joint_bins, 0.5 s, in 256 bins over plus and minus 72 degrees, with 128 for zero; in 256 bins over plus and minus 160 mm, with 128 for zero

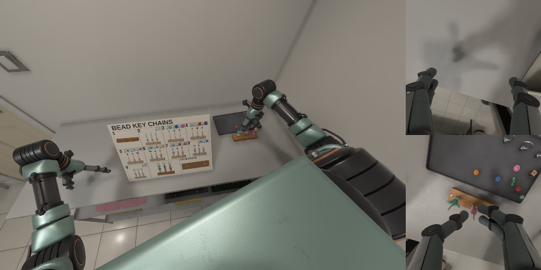R joints 6 52 100 53 -102 89, 436 -469 905, 0 0 -100, 15 -99 0, 17, tips 0 -17 145, 12 16 146, -12 17 147. L joints 23 17 90 17 -113 90, 522 340 876, 0 0 -100, 0 -100 0, 126, tips 0 75 145, 12 -74 147, -12 -74 147. Torso joints 734. Base. Camera 119 -33 1486, 52 -26 -81, -44 -90 0

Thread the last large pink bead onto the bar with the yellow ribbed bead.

154 116 94 110 124 107 33 128 128 128 128 128 128 128 128 128 128 128 128 128 128 128 255 128 128 128 128 128 128 128 128 128 128 128 128 128
